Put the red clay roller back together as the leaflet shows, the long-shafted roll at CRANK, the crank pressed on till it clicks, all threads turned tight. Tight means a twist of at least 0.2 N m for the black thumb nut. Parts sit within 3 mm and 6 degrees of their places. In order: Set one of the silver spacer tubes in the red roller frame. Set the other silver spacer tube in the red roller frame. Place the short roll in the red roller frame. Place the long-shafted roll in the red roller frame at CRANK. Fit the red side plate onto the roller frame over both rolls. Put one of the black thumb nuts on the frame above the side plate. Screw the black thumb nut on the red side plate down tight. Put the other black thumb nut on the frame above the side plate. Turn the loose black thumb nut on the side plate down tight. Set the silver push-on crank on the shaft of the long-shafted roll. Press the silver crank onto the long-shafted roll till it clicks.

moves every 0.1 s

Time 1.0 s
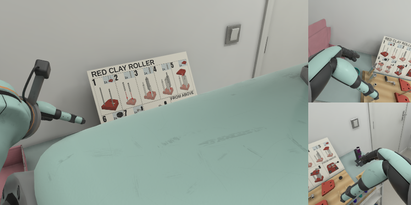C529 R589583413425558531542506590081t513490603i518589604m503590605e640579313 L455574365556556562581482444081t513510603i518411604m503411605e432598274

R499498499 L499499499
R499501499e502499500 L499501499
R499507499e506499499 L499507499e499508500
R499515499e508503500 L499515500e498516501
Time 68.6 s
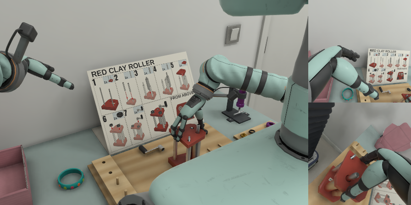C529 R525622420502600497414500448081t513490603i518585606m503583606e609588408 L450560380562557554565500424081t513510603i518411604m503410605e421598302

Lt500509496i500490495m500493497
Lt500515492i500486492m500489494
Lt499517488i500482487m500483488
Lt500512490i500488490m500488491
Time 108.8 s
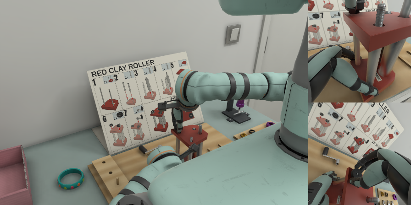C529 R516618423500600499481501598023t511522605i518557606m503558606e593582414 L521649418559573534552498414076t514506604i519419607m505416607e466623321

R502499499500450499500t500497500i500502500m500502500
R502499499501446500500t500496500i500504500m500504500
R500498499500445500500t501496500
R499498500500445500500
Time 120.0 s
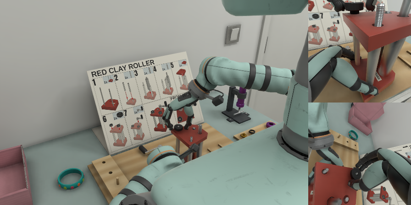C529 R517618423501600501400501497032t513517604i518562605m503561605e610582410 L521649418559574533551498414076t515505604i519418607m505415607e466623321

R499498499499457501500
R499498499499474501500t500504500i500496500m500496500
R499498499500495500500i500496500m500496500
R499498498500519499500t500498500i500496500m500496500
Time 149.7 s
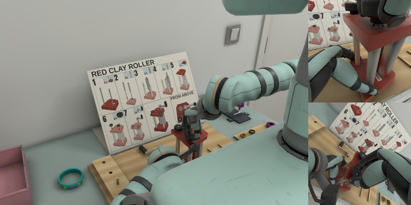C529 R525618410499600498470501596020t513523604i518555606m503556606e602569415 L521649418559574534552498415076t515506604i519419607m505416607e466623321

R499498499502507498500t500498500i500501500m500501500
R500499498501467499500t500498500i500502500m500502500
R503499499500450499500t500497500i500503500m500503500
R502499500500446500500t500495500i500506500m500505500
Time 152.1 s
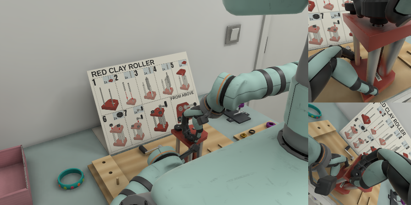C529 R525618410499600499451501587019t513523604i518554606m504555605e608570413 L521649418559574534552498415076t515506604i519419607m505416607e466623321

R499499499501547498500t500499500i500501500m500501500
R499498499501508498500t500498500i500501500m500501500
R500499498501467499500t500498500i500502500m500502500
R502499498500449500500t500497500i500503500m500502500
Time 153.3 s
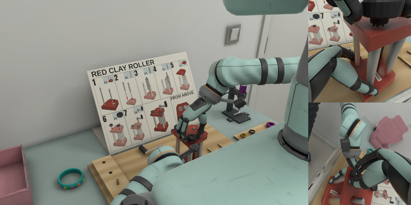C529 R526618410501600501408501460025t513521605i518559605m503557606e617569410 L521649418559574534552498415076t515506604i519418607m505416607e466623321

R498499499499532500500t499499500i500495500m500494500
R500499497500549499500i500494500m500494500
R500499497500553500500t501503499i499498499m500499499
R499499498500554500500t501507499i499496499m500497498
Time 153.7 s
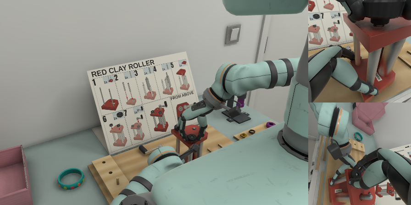C529 R525618409501600500402501522022t512520605i518554606m503555607e620565408 L521649418559574534552498415076t515506604i519419607m505416607e466623321

R499499500501555500500t501511498i499495498m500496498
R499498500501555500500t501511498i500493498m500494498
R500498500501554500500t501508498i500495498m500495498
R499498500501554499500t500502500i500498500m500498500
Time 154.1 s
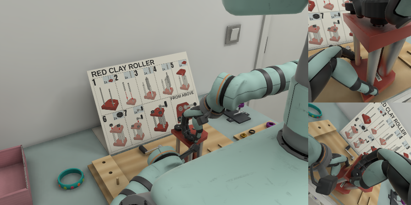C529 R525618410500600498451501587019t513523604i518554605m503556606e608569413 L521649418559574534552498415076t515506604i519419607m505416607e466623321

R499498499502546499500t500499500i499501500m500501500
R499498499502508499500t499498500i499502500m500502500
R500498498500467498500t500497500i500502500
R502499498500450499500t500497500i500503500m500502500
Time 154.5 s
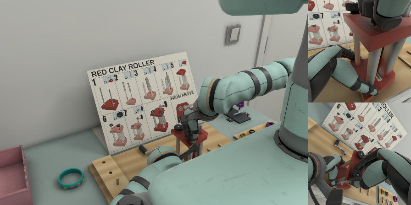C529 R525618409500600499464501593024t512521605i517556605m503558606e603569415 L521649418559573534552498415076t515506604i520419607m505416607e466623321

R502499499501446500500t500496500i500505500m500505500
R501499499500445500500m501504499
R499499499500445500500
R499498500499445501500
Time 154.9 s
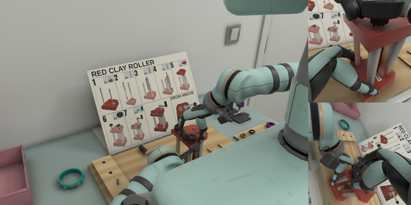C529 R525618409502600500407502536031t512517605i518561605m503562605e619567409 L521649418559574534552498415076t515506604i519419607m505416607e466623321

R500497501499446501500t501504500i500497500m500496500
R499497501499447501500t501506500i500495500m500495500
R499498500499450501500t500506500i500495500m500495500
R498498499499468502500t500505500i500495500m500495500
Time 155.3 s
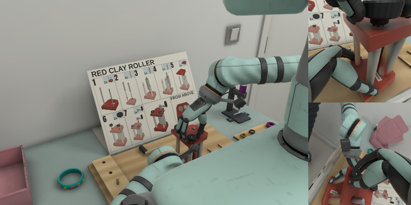C529 R526618410501600501409501459023t513521605i517557605m504557605e616567410 L521649418559574534552498415076t515506604i519419607m505416607e466623321

R498498499499488501500t499500500i500495500m500495500
Ri500494500m500495500
Ri500499500m500495500
R499499499500503500500t499506499i500497499m500499500
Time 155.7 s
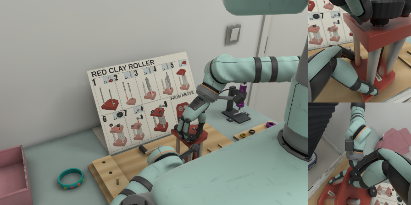C529 R525618410500600500414500449021t514519605i518554606m504553606e615568411 L521649418559574534552498415076t515506604i519419607m505416607e466623321

R500499500500523499500t500511498i500495498m500499499
R501500500500544499500t500515496i500492497m500498498e516489492
R500500499500552500500m500496498
R500499499500553500500t500512497
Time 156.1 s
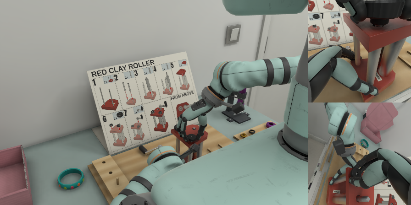C529 R525618410501600500400501502019t513523604i518554605m503554605e620565408 L521649418559574534552498415076t515506604i519419607m505416607e466623321

R499499499501554500500t501511497m500495498
R498499499501555501500
R499499500501554501500
R499498500501554500500t502508498i499494498m500496498
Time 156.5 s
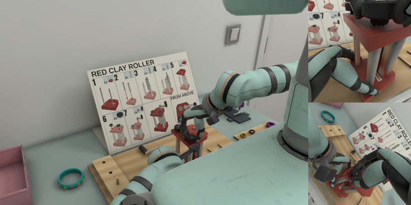C529 R525618410500600499434501575019t513522604i518554605m503554605e613568412 L521649418559574534552498415076t515506604i519419607m505416607e466623321

R499499499501555499500t500503500i500498500m500499500
R499498499501546499500t499500500i500501500m500501500
R499498499501507499500t500499500i500501500m500502500
R500499498501467498500t501499500i500502500m500502500
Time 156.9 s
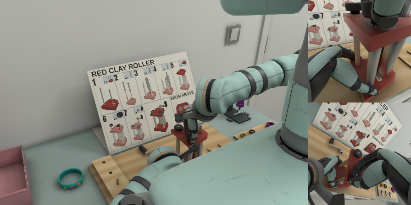C529 R525618410499600499480501598022t512521605i518555605m503556605e599568416 L521649418559573534552498414076t515506604i520419607m505416607e466623321

R502499498500450499500t501498500i500503500m500502500
R501498499500446500500t500495500i500506500m500505500
R500499499500445500500i500505500
R500499499500445500500t500498500
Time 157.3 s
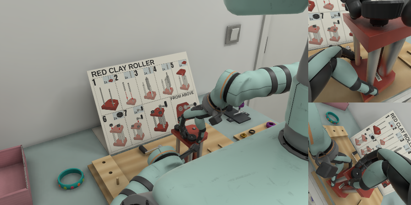C529 R526618409502600500416502555030t513517605i518560605m503560605e617568410 L521649418559574534552498415076t515506604i519419607m505416607e466623321

R499498499499445501500
R499498501499446502500t500505500i499497500m500497500
R499498501499446502500t500507500i499495500m500495500
R499497500499453501500i500495500m500495500
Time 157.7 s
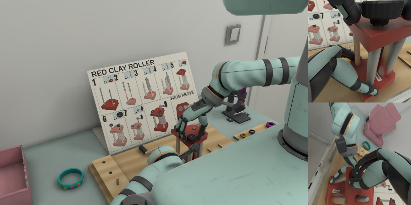C529 R526618410501600501403501475026t513520605i518559605m503559605e618566409 L521649418559574534552498415076t515506604i520419607m505416607e466623321

R498497499499492501500t500505500i500494500m500494500
R498498499500533500500t500500499i500494500m500494500
R500499498500550499500i500499500m500494500
R500499497500553500500t501505499i500497499m500499499e505501497
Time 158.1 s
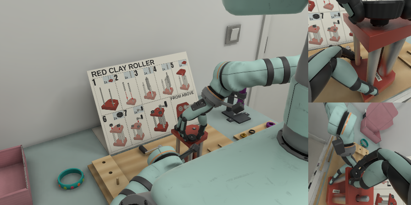C529 R525618410502600500400502502022t512520605i518555606m503554606e620564409 L521649418559574534552498415076t515506604i520419607m505416607e466623321

R499499498500553500500t501509498i499495498m501498498
R499499500501554501500t501512498i499493498m501496498 Lt493454496m500517499
R499498500502555500500t501512498i499492498m501494498
R499498500501555500500t501508498i500494498m500495498
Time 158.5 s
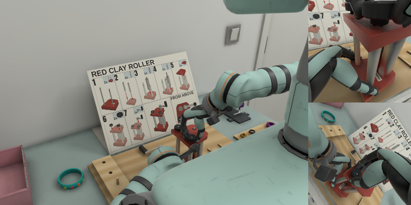C529 R525618410500600499434501575019t513523604i518555605m504556606e613569411 L521649418559574534552498415076t515506604i520419607m505416607e466623321

R499498500501554499500t500502499i500498499m500498499
R499498500501546498500t500499500i500501500m500501500
R499498499502508499500t500498500i500502500m500502500
R500498498501467499500t500498500i500502500m500502500
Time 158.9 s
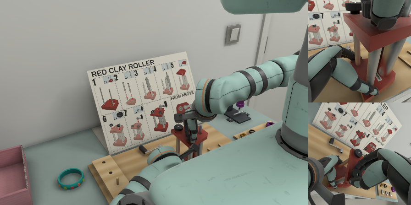C529 R525618410499600500481500598022t512521604i518556605m503557606e599569416 L521649418559573534552498414076t515506604i520419607m506416607e466623321

R502499499500449499500t500497500i500503500m500503500
R502499500500446500500t500496500i500505500m500504500
R500499499500445500500m500504500
R499499499500445500500t500499500
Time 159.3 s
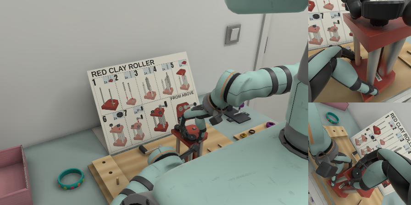C529 R526618409502600500416502555030t512518604i518560605m503561606e617569409 L521649418559574534552498415076t515506604i520419607m505416607e466623321

R499498500500445501500
R500497501499446501500t500504500i500497500m500496499
R500498501499447501500t500506500i500495500m500494499
R498498500499450501500
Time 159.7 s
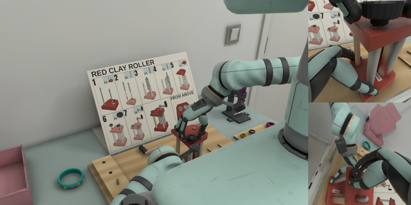C529 R526618410501600501403502475026t512520604i518559605m503559605e619566409 L521649418559574534552498415076t515506604i520419607m505416607e466623321

R498497499499468501500t500505500i500495500m500495500
R498497498499488501500t500499500i500495500m500496500
R499498498i500499500m500496500
Rm500495500
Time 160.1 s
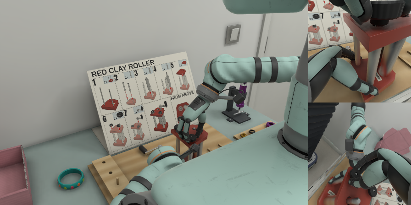C529 R525618410500600500414500449022t513520605i518555606m503554605e615569410 L521649418559574534552498415076t515506604i520419607m505416607e466623321

R499499499500504500500t500505499i499497499m501500500
R499499499500523499500t500509498i499494499m500499499 Lt494453496i499518502
R500499499500544499500
R500499498500552500500t501510498i500495499m500498499
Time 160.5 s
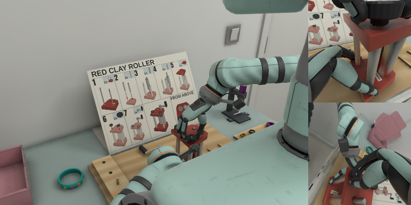C529 R525618410501600500402501482021t512521604i518555606m503554605e619565409 L521649418559574534552498415076t515506604i520419607m505416607e466623321

R500499498500553500500t502510498i500494498m500497499
R499500498501553500500t503510498i500493498
R498499499501554500500t503511498i499492498m500495498
R499499499501555500500
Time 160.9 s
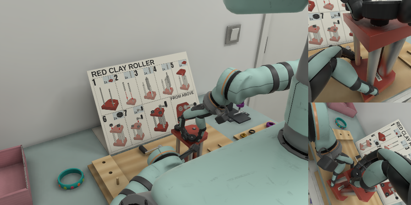C529 R525618410501600499420501560019t512522604i518554605m503555605e616566410 L521649418559574534552498415076t515506604i520419607m505416607e466623321

R499499499501555500500t502508498i500494498m500496498
R499499499501554499500t500503499i500498499m500499499
R499498499502546499500t499499500i501500500m500501500
R499498499502507499500t500498500i500501500m500501500
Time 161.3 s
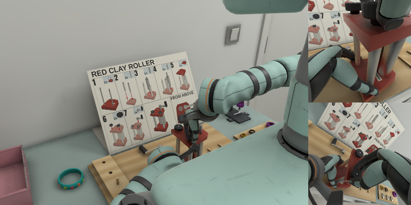C529 R525618410499600500486500599021t511522604i518555605m503556605e597567416 L521649418559574534552498414076t515506604i520419607m505416607e466623321

R500499498500467498500t500498500i500502500m500502500
R502499498500450499500t500497500i500503500m500502500
R502499499500445500500t500495500i500506500m500505500
R500499499500444500500t501497500i500505500
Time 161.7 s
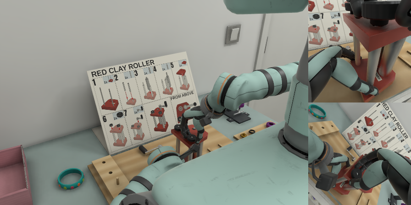C529 R525618409501600499430501571028t511518604i518558606m503559605e614569411 L521649418558574534552498415076t515506604i520419607m505416607e466623321

R499499499500445500500i499504500
R499498500500446501500t501500500i499501500
R500498501499446501500t501504500i500496500m501497500
R500498501499446501500t500506500i500494500m501495500
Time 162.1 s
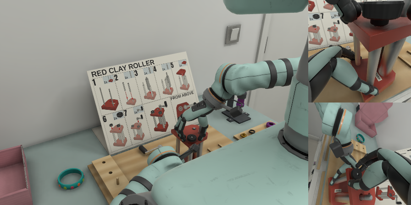C529 R526618409502600501400502496031t512518604i518561606m503561605e620565409 L521649418559574534552498414076t515506604i520419607m505416607e466623321

R499498500499453502500t500505500i500494500
R498498499499491501500t500504500i500494500m500495500
R498498499499532500500t500499500i500494500m500495500
R500499498500550499500i500499500m500495500
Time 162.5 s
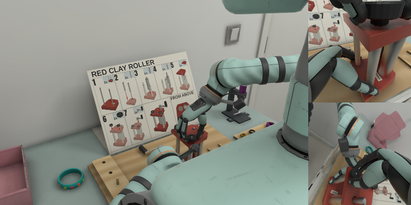C529 R525618410501600500402501482022t512520605i518555606m504555605e619564409 L521649418559574534552498414076t515506604i520419607m505416607e466623321

R500499498500553500500m500497500e505500497
R499499499501554500500t501506499i499495498m500498499
R499499500501554500500t501510498i499492498m500497498
R499499500501555500500t501512497i499490497m500495497
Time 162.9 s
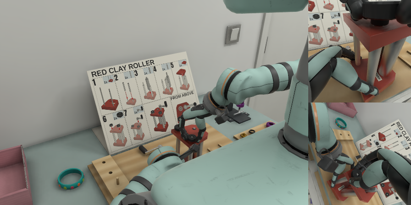C529 R525618409501600499420501560020t513522604i518554605m504556606e616566410 L521649418559574534552498415076t515506604i520419607m505416607e466623321

R500498500501555500500t501508498i500493498m500496498
R500498500501554499500t500502500i500498500m500499500
R499498500502546499500t500498500i500501500m500500501
R499498499502508498500t500497500i500502499m500501500
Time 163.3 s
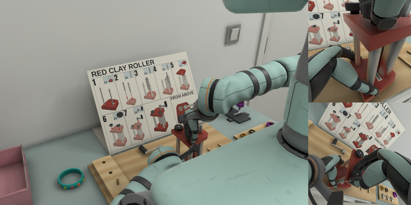C529 R525618410499600499486500599021t513522604i518555606m504557606e597567416 L521649418559574534552498415076t515506604i520419607m505416607e466623321

R500499498500467498500t500497500i500502500m500502500
R502499498500450499500t500497500i500503500m500503500
R502499500501446500500t500496500i500506500m500505500
R501499500500445500500t500498500
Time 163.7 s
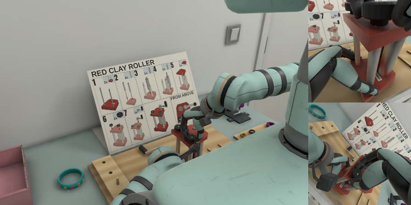C529 R525618409501600500430501571028t513518604i518558606m503560606e613569411 L521649418558574534552498415076t515506604i520419607m505416607e466623321

R500499499499444500500m500502499
R499498500499445501500
R499498501499447501500t500503500i500497500m500496499
R499498501499447501500t500505500i500495500m500495500
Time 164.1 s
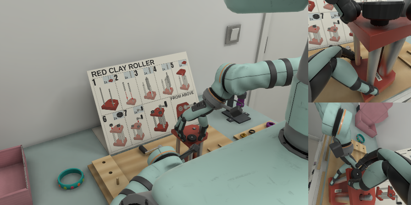C529 R526618409502600501400502496031t513518604i518561605m503561605e620565409 L521649418559574534552498415076t515506604i520419607m505416607e466623321

R499498500499449501500m500495500
R499497499499468502500t500504500i500495500m500495500
R499497499499489501500t499499500i500495500m500495500
Rt499499500i500495500m500495500
